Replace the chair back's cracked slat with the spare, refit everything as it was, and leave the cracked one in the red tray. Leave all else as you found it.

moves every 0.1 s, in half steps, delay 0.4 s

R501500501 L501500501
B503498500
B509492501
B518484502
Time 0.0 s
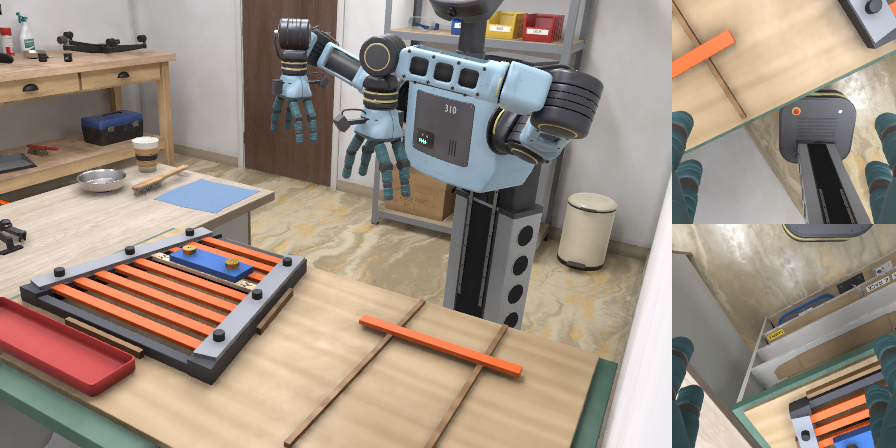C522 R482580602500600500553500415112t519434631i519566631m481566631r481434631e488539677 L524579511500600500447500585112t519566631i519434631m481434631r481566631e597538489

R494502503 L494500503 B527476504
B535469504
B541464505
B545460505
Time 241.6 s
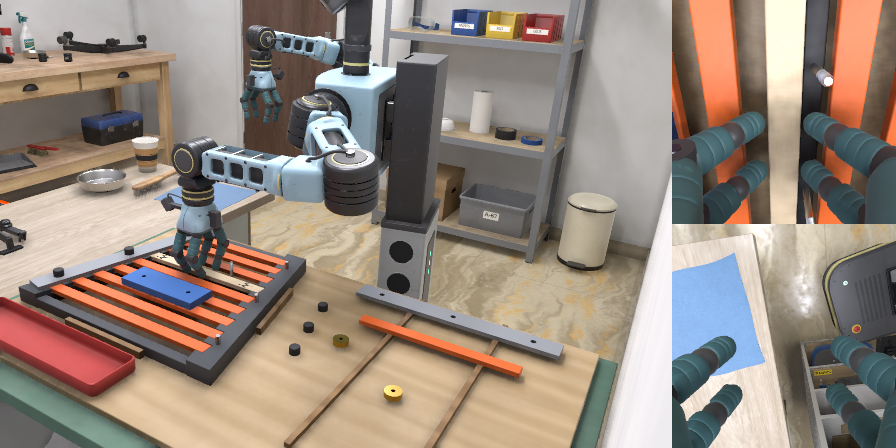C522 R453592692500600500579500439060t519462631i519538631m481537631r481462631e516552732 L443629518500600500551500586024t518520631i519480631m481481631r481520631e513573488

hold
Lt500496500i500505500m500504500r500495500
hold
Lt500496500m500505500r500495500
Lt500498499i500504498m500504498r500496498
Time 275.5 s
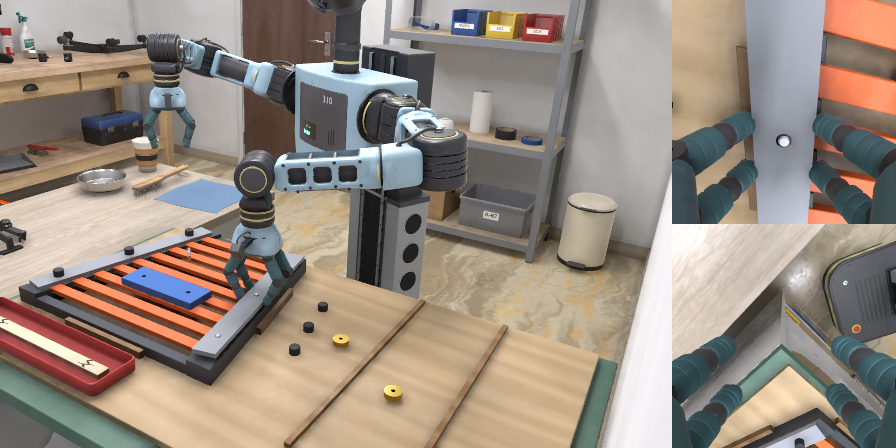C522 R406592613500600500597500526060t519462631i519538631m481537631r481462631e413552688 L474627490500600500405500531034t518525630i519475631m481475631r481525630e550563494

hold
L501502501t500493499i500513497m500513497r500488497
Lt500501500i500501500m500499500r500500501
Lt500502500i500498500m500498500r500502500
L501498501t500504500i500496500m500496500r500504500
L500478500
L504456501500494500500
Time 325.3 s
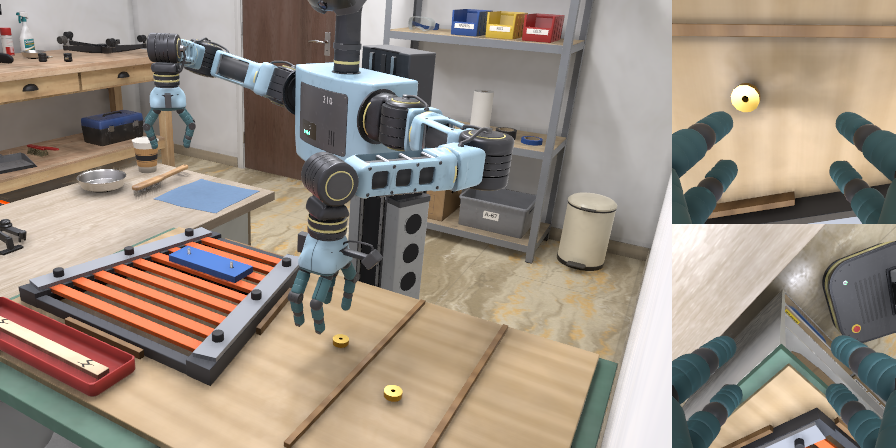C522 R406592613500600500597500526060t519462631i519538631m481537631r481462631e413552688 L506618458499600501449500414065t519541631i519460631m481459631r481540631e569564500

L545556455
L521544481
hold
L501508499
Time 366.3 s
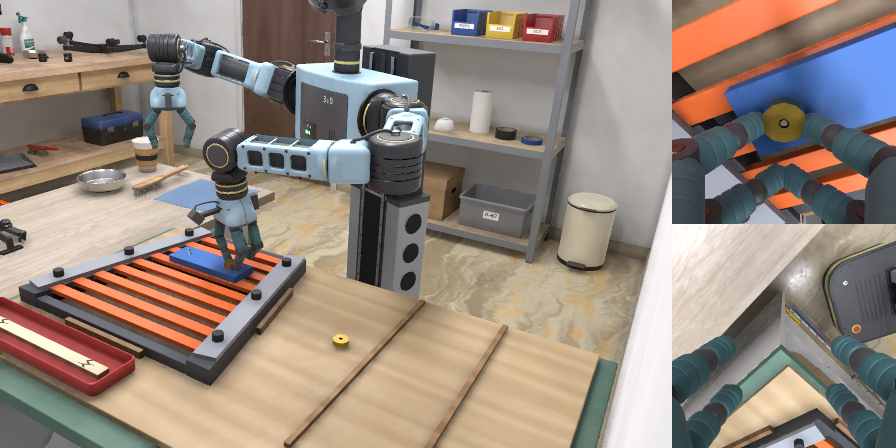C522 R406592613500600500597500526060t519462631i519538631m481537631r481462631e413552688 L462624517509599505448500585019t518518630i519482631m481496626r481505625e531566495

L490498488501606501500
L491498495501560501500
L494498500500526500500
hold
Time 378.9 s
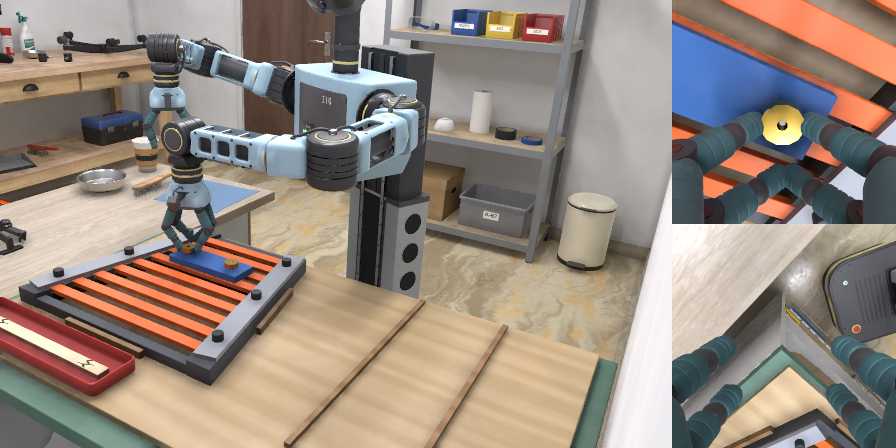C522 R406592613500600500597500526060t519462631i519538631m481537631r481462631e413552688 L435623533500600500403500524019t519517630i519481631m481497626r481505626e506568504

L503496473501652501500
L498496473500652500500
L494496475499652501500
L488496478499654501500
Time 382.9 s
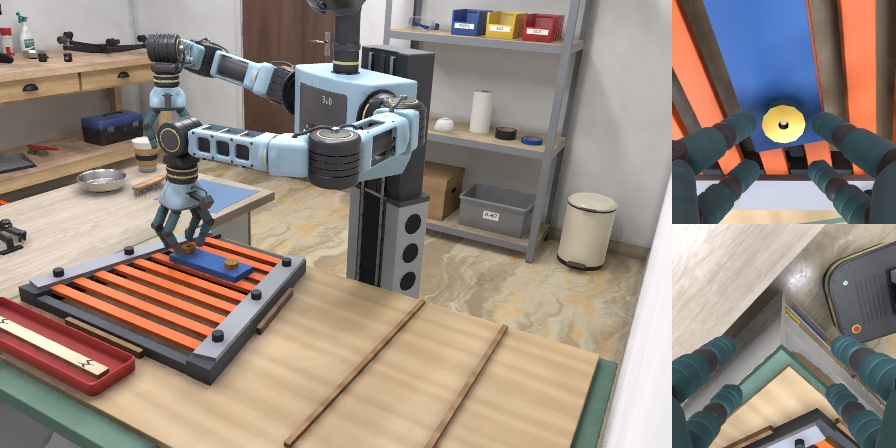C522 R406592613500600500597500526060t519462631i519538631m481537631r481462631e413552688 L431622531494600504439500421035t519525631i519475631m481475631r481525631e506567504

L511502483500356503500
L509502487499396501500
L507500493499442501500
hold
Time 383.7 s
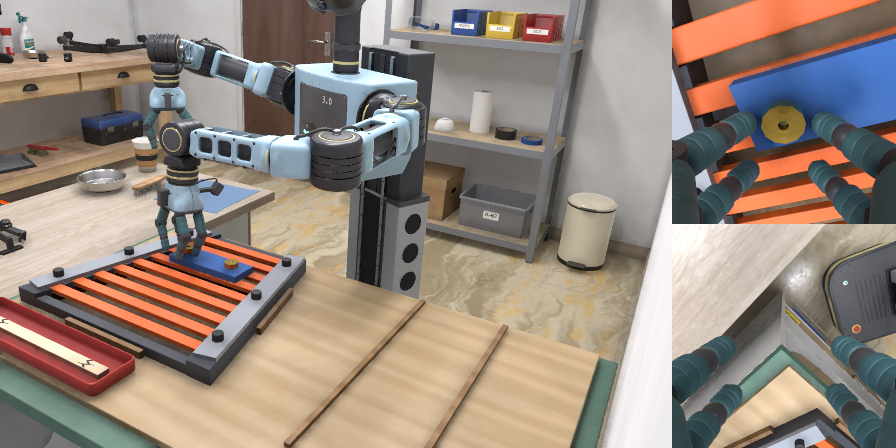C522 R406592613500600500597500526060t519462631i519538631m481537631r481462631e413552688 L431622525493600493570500428035t519525631i519475631m481475631r481525631e507568503

L501502501500504500500
L501502501500510500500t500489500i500512500m500511500r500489500
L500500503500516500500t500490495i500517493m500515493r500484493
L499500504500530500500t500474485i500539475m500534476r500465476
L499502507500550500500t500463473i500551453m500543457r500456456
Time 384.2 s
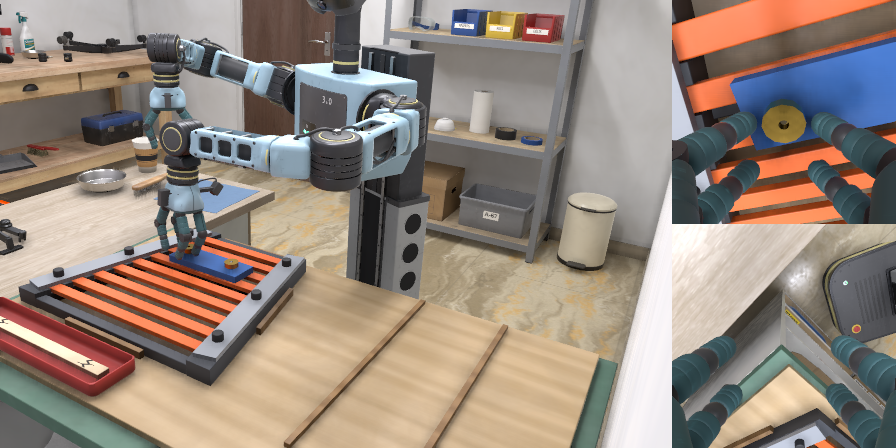C522 R406592613500600500597500526060t519462631i519538631m481537631r481462631e413552688 L431622525493600493570500428031t519523631i519476631m481477631r481523631e507568503

L498500511500584500500t500463474i500550453m500537463r500463462
L498498517500616500500t499463474i500550452m500536463r500463462e500498500
L499498521500640500500i500551451m500536463e500496500
L504498523500650500500
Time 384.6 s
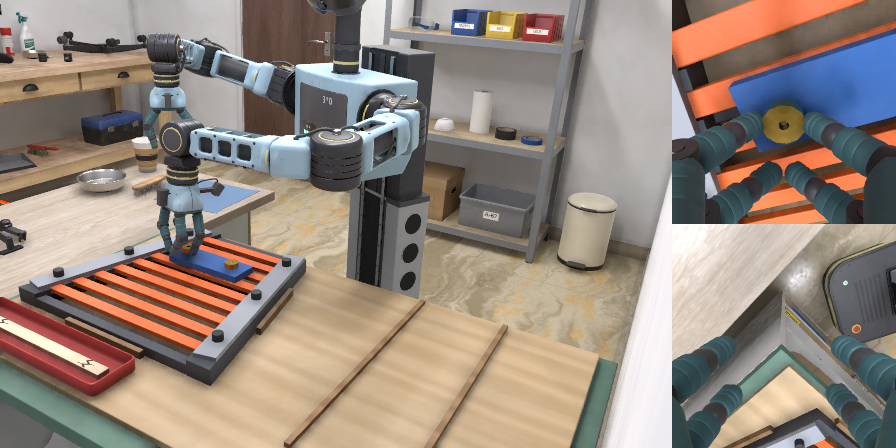C522 R406592613500600500597500526060t519462631i519538631m481537631r481462631e413552688 L430623526493600494561500421020t519518630i519482631m481495626r481505626e507568503

L508498521500654500500
L512498519500654500500
L516498518500654500500
L519498515500654500500
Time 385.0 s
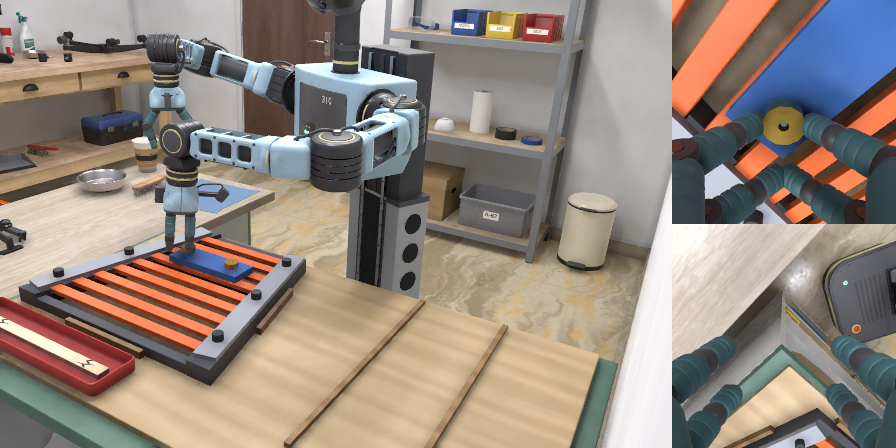C522 R406592613500600500597500526060t519462631i519538631m481537631r481462631e413551688 L430623528491600499512500401019t518517629i519482631m481496625r481504626e507568503

L522498509500654500500
L523498505500654503500
L524498501501654501500
L524498495501654501500
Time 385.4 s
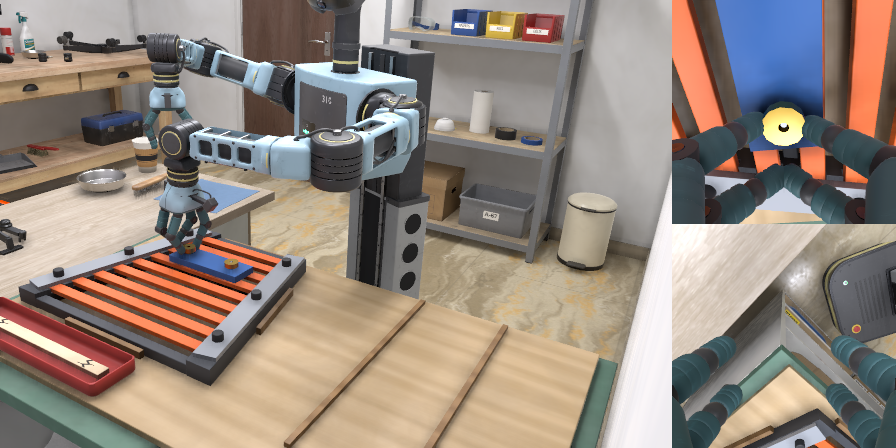C522 R406592613500600500597500526060t519462631i519538631m481537631r481462631e413551688 L431623532494600507424501435019t517517629i519482631m481496625r481504626e507568503

L522498491500654500500
L521498487499654501500
L516498483499656501500t502463475i499551450
L514498480501656501500
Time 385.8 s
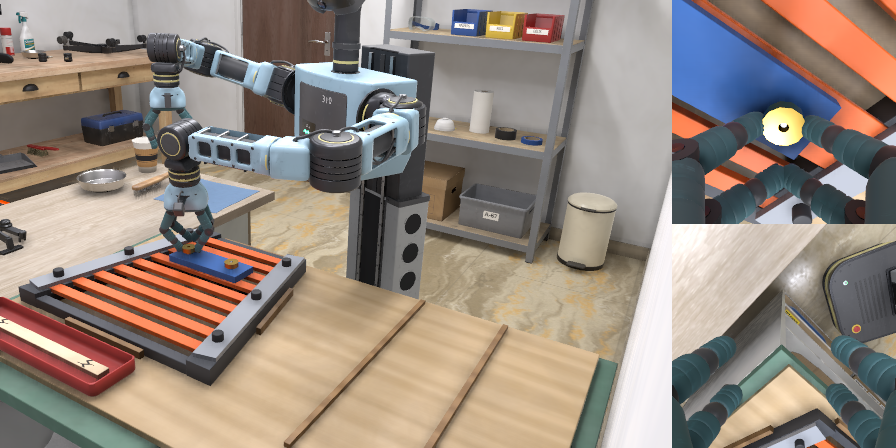C522 R406592613500600500597500526060t519462631i519538631m481537631r481462631e413551688 L434623533501600510400500506019t517517629i519482631m481496625r481504626e507569504

L508498477500654500500
L502498477500654500500
L496498477500654500500
L492498479500654500500
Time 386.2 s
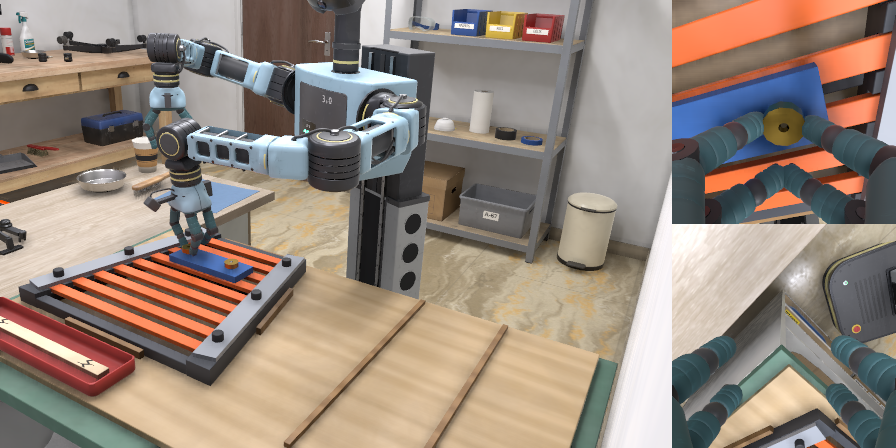C522 R406592613500600500597500526060t519462631i519538631m481537631r481462631e413551688 L438623531508600505441501580019t518517629i519482631m481496625r481504626e506568504

L487498482500654500500
L484498485500654500500
L480498489500654500500
L481498494500648500500
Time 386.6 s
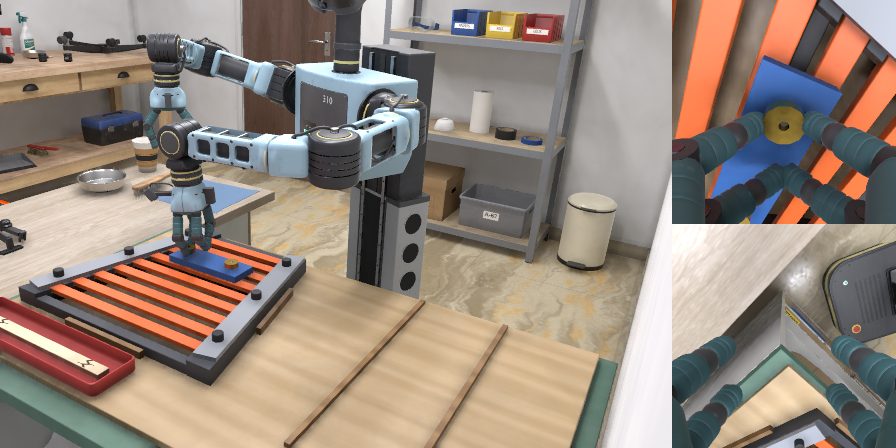C522 R406592613500600500597500526060t519462631i519538631m481537631r481462631e413551688 L439623527509600496535500594019t520517629i519482631m481496625r481504626e506567504

L486498498500606500500
L492498500500560500500
hold
hold
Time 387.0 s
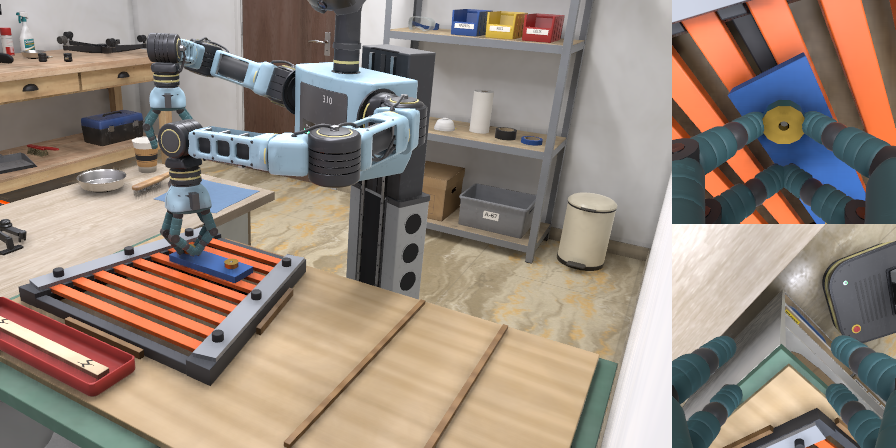C522 R406592613500600500597500526060t519462631i519538631m481537631r481462631e413551688 L436623524504599491590500544019t520518629i519482631m481496625r481504626e506566504

hold
hold
L501498501501494499500t499479490i500533480m500522484r500477483
L503498503501484499500t499500500i500499500m500499500r500499500
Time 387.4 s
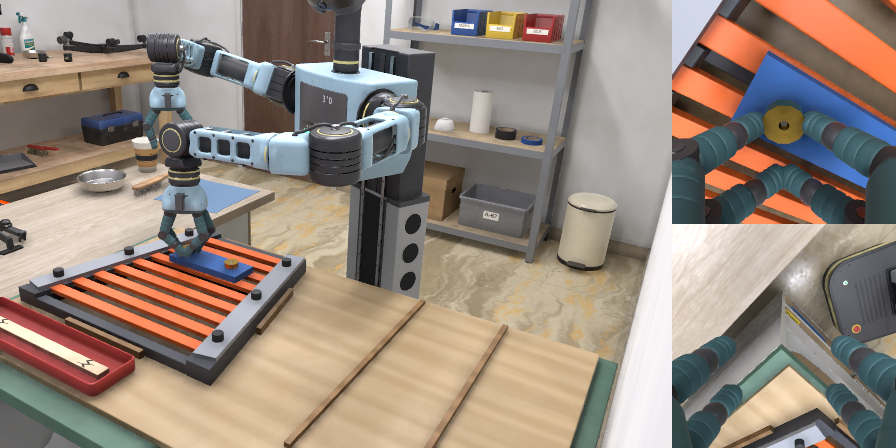C522 R406592613500600500597500526060t519462631i519538631m481537631r481462631e413551688 L434623524500599490600500498019t520517629i519482631m481496625r481504626e506566504

L506498503500466500500t500502500i500498500m500498500r500502500e496492502
L510496504500442500500t500503500i500496500m500497500r500504500
L514494505500410500500t500505500i500495500m500491502r500511502
L517494508501380501500t500506501i500495500m500487504r500514503
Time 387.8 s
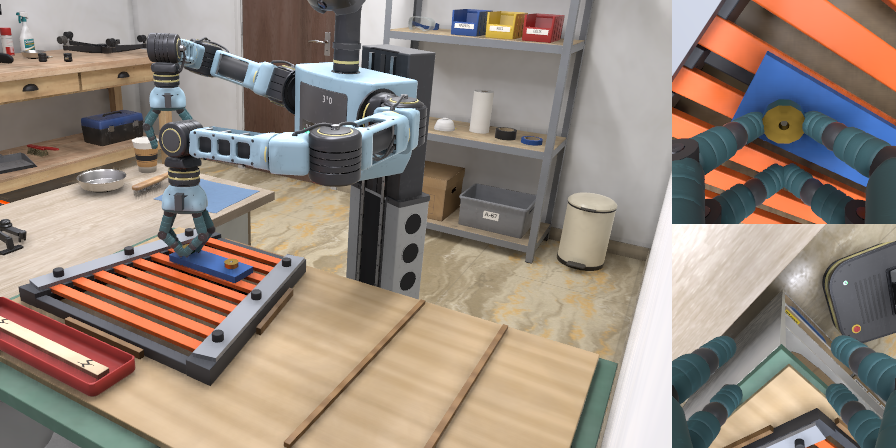C522 R406592613500600500597500526060t519462631i519538631m481537631r481462631e413551688 L434623524500600490600500499020t520518629i519482631m481495626r481505626e506566504

L519496509500360500500t499505501i500497500m500487504r500514504
L517498514500352500500t499501501m500490503r500510503
L515498517500350500500m500493502r500506502
L512498519499348501500r500504501
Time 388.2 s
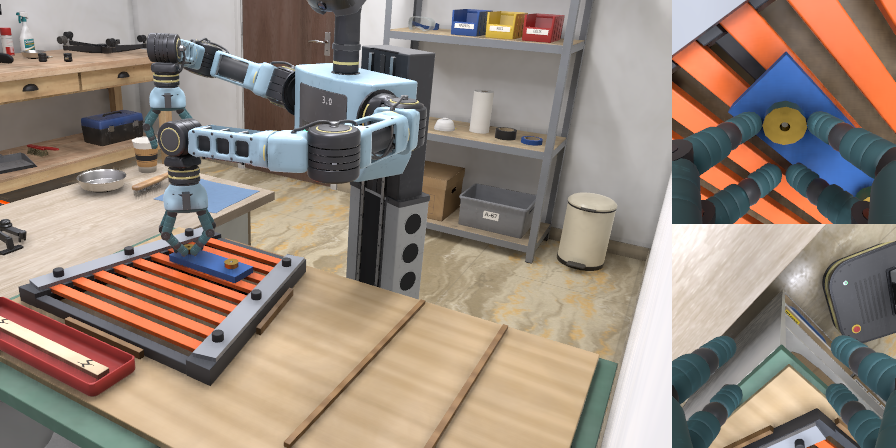C522 R406592613500600500597500526060t519462631i519538631m481537631r481462631e413552688 L436622524504600491594500534030t519523630i519477631m481489627r481511627e506565504

L508500521500348500500t500499500
L502500521500348500500
L496498521500348500500m500499500
L492498520500348500500
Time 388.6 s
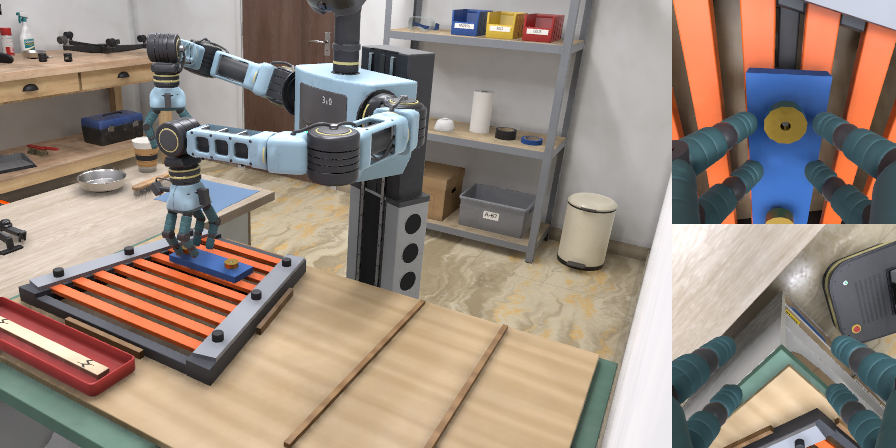C522 R406592613500600500597500526060t519462631i519538631m481537631r481462631e413552688 L438622527509600497538500593035t519526631i519475631m481477631r481523631e506566504

L489498517500348500500
L488500513500348500500
L483500509500348500500e504500498
L482500505500348500500e501494499
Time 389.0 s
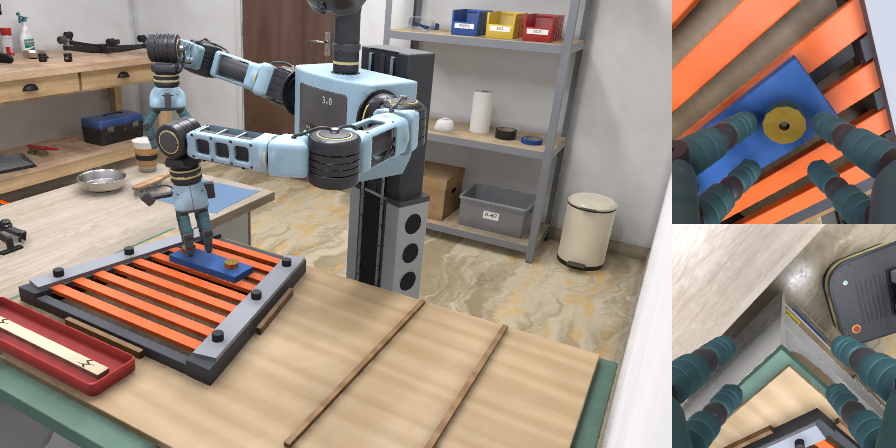C522 R406592613500600500597500526060t519462631i519538631m481537631r481462631e413552688 L438622530508600504454500589034t519525631i519475631m481476631r481525631e506568504

L480498501500348500500e500498500
L481498496500348500500e500500500
L483498492501348501500e501496499
L487500488499348501500e500500500
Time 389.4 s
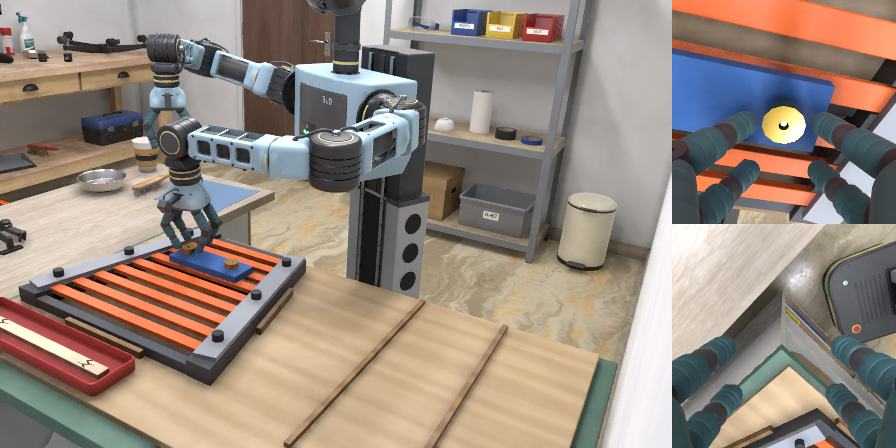C522 R406592613500600500597500526060t519462631i519538631m481537631r481462631e413551688 L434622533501600509401500512034t519525631i519475631m481475631r481525631e507568504

L490498485499348501500e500500500
L492498482500348500500e500496500
L497500480501348501500
L499502480501348501500
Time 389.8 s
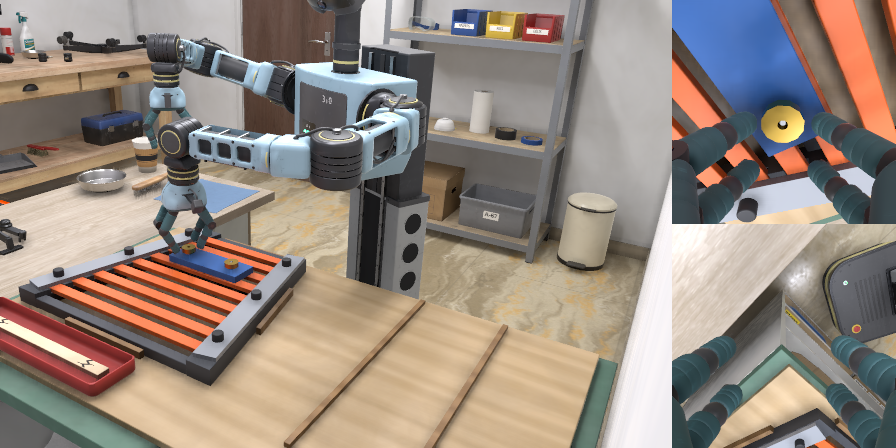C522 R406592613500600500597500526060t519462631i519538631m481537631r481462631e413552688 L431622531494600507426500432034t519525631i519475631m481475631r481525631e507568503

L505504480499348501500
L508504480499356501500
L508502486500396500500
L507500493500442500500
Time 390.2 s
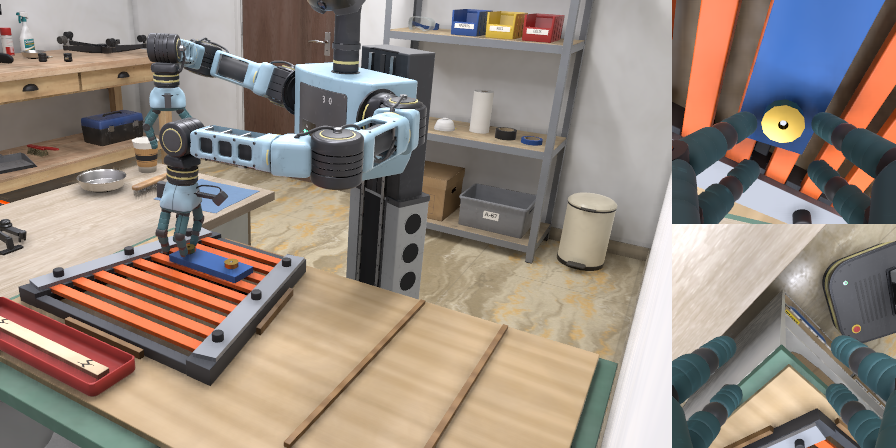C522 R406592613500600500597500526060t519462631i519538631m481537631r481462631e413552688 L430622529491600501493500400034t519525631i519475631m481475631r481525631e507567503

hold
hold
hold
hold
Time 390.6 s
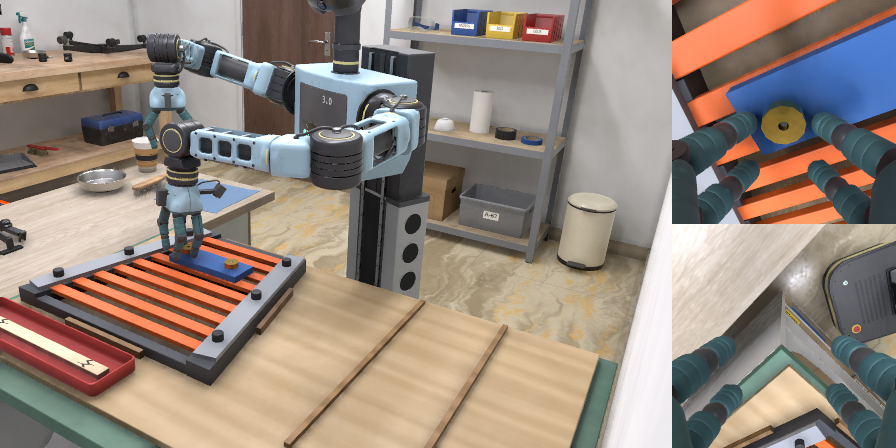C522 R406592613500600500597500526060t519462631i519538631m481537631r481462631e413552688 L431623525493600494561500421034t519525631i519475631m481475631r481525631e507567503

L501498501500502500500t500488500i500512500m500512500r500488500
L501498501500506500500
L501498501500510500500t500489500i500511500m500511500r500489500
L500498503500516500500t500489495i500518492m500515493r500485493
L499500504501530501500t500474484i500540473m500534476r500466476
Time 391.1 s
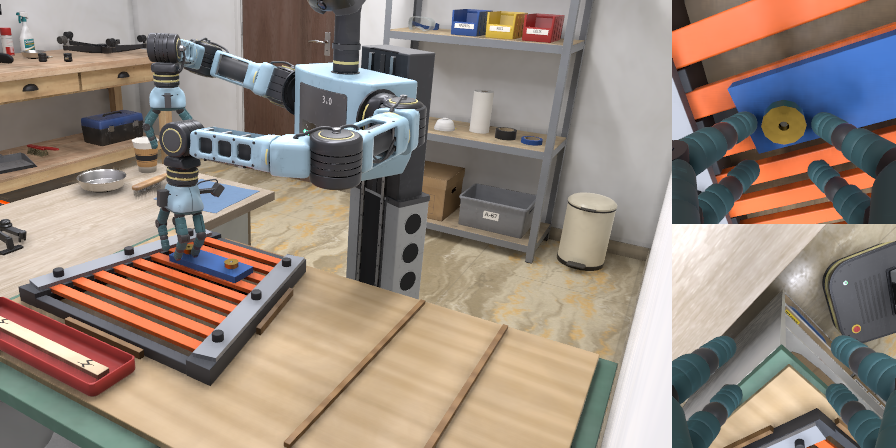C522 R406592613500600500597500526060t519462631i519538631m481537631r481462631e413552688 L431623525493600494565500424034t519525631i519475631m481475631r481525631e507567503

L499500507501548501500t500465475i500550456m500541461r500458461
L498498511500582500500t500465476i500549457m500535467r500465467
L498498517500616500500t500463474i500550452m500536464r500464463
L501496520500638500500i500551451m500536463r500463462
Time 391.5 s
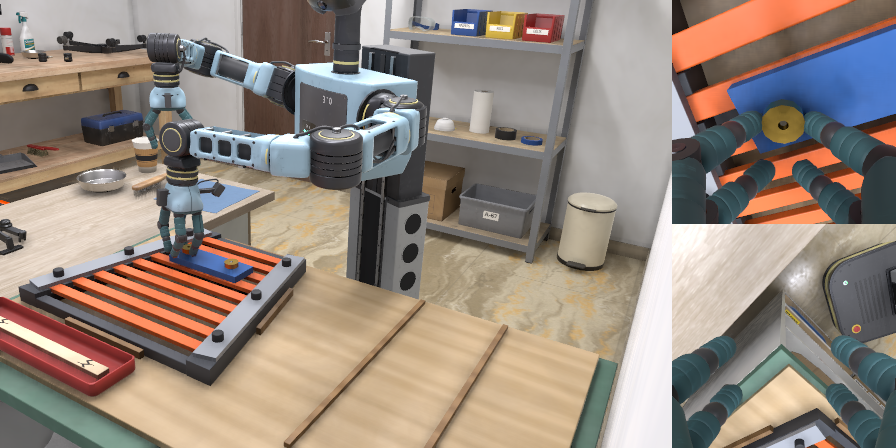C522 R406592613500600500597500526060t519462631i519538631m481537631r481462631e413552688 L431623526493600494560500420022t519519632i519480632m481491628r481509629e507567503

L505496521500648500500
L509496522499652501500i500551450
L513496521499652501500
L517496516499652501500
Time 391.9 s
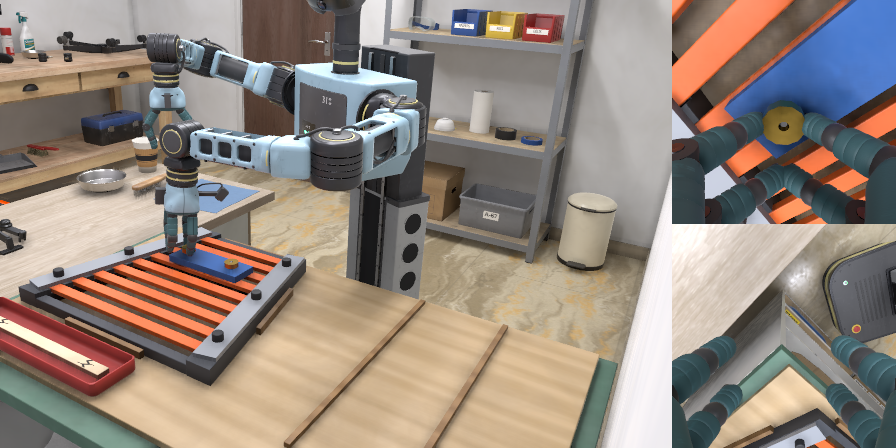C522 R406592613500600500597500526060t519462631i519538631m481537631r481462631e413552688 L430623527491600498526500403020t519518629i519482631m481496625r481505626e507568503

L520498514500652500500
L523498508500652500500
L524498503500652500500
L524496498499654501500
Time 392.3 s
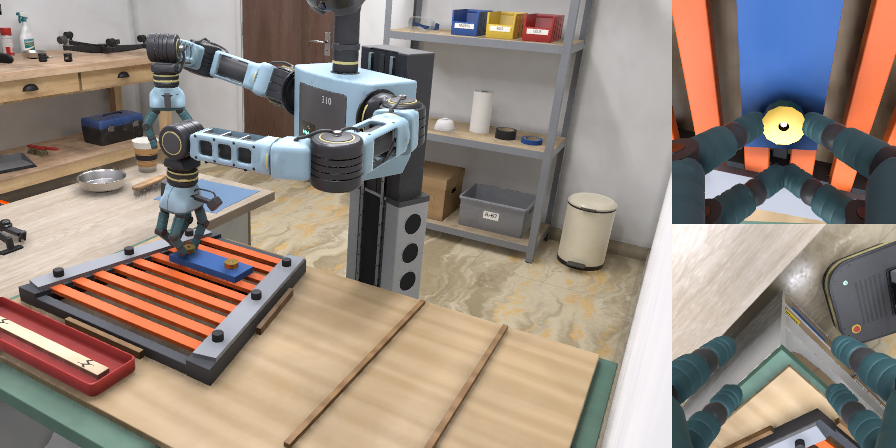C522 R406592613500600500597500526060t519462631i519538631m481537631r481462631e413552688 L430623531492600505445500417020t519518629i519482631m481496625r481505626e507569503

L522496494499654501500e494492503
L521496489499654501500e494490503
L519498485500652500500e494492503
L515496481500652500500e494492503
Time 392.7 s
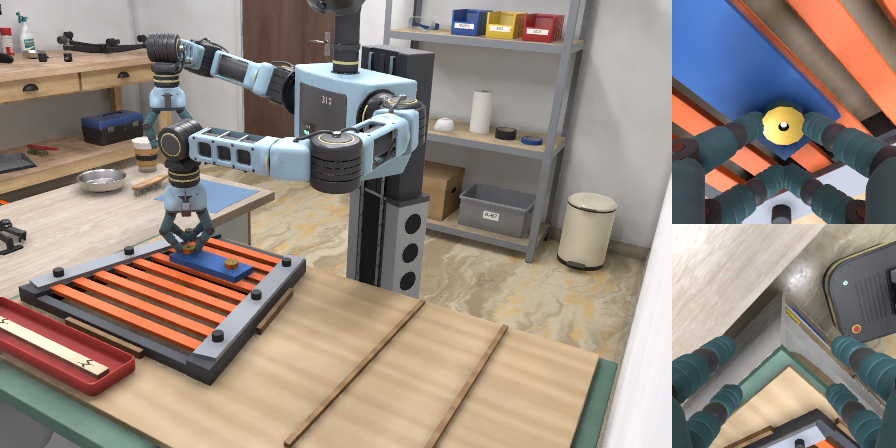C522 R406592613500600500597500526060t519462631i519538631m481537631r481462631e413552688 L434623533499600510401500488020t519517629i519482631m481496625r481505626e507569504

L511496480500652500500e494492503
L506496479500652500500e494492503
L502498477501652501500e500490500
L496496477500654503500e500494500
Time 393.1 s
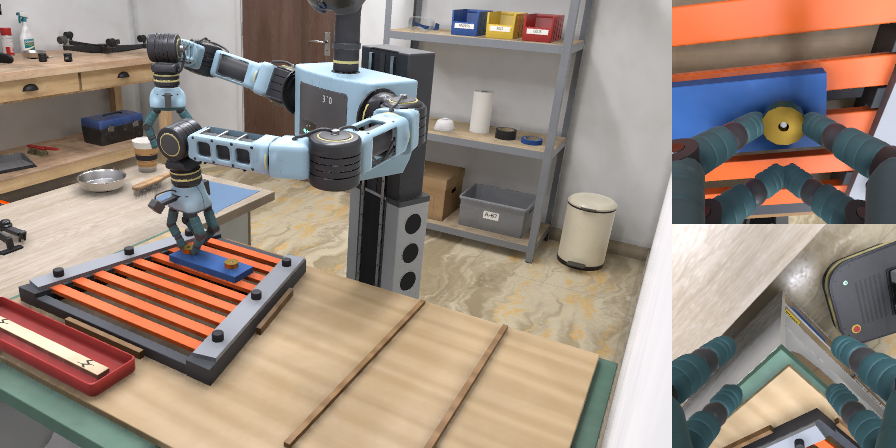C522 R406592613500600500597500526060t519462631i519538631m481537631r481462631e413551688 L437623532507600507427500568020t519517629i519482631m481496625r481505626e506568504

L492496479500654503500e501490499
L487498482499654501500e500492500
L484496485500652500500
L483496489500652500500
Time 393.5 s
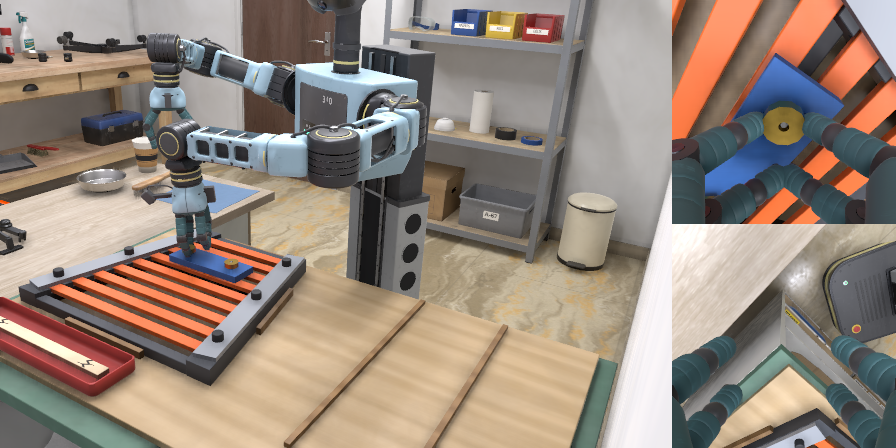C522 R406592613500600500597500526060t519462631i519538631m481537631r481462631e413551688 L439623528510599499515500599020t519518629i519482631m481496625r481505626e506567504

L481496494500644500500
L486496498500604500500
L492496500500558500500
hold
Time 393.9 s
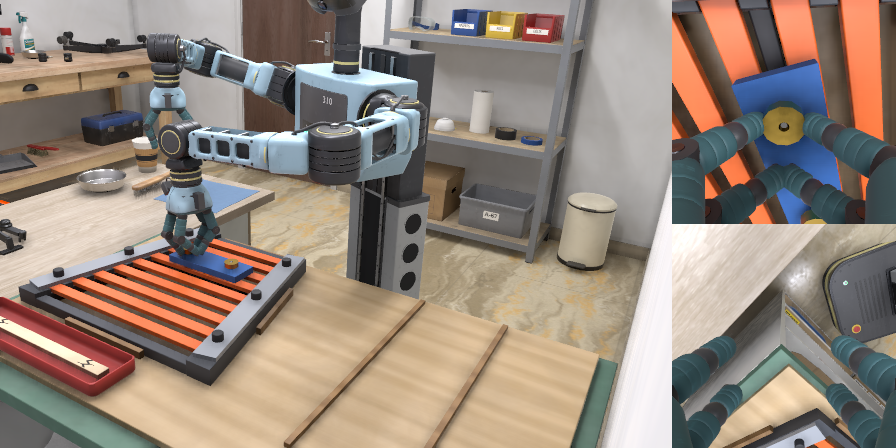C522 R406592613500600500597500526060t519462631i519538631m481537631r481462631e413552688 L437623525506600492579500561020t519518629i519482631m481496625r481505626e506566504

hold
hold
L501496501500500500500
hold
